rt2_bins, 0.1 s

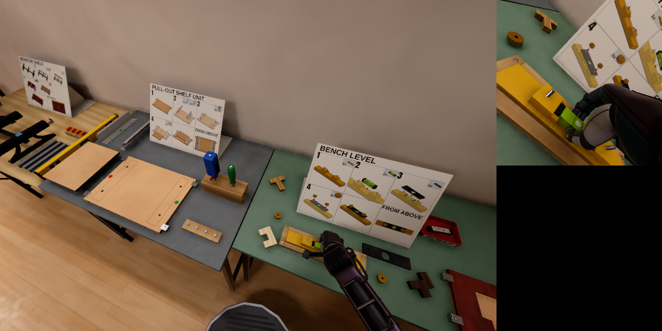R 392 -222 860, 1 -4 -100, 97 -23 2, 19, tips 13 23 104, 20 55 105, 5 55 105, -9 36 47, -18 35 43. Base. Camera 126 8 1586, 64 8 -77, 13 -99 0

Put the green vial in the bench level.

0 128 127 133 128 128 128 153 128 120 128 128 137 128 128 137 128 128 129 129 128 128 128 128 128 128
